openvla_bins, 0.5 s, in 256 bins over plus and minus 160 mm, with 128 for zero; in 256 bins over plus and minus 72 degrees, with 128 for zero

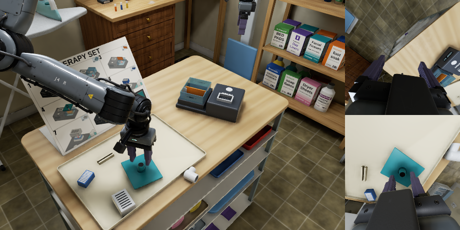R -101 137 871, -1 76 65, 96 19 -21, 42. L 319 -408 1275, -1 76 65, -15 64 -75, 94. Base. Camera 742, 1 -76 -65

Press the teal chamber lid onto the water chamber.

127 133 131 128 128 128 114 128 128 128 128 128 128 255 128 128 128
